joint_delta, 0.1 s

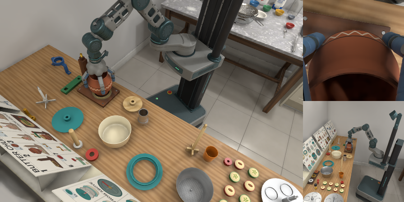R joints 25 -29 32 97 0 51 -74, 625 -41 105, 0 0 -100, 21 98 0, 128, tips 0 -73 157, 74 0 158, 0 74 158, -73 0 158. Torso joints 583. Base. Camera 855 718 921, -39 -48 -79, -83 56 7

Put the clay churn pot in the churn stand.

R500499503503500494501485t500527499i461500498m500461498r538500498
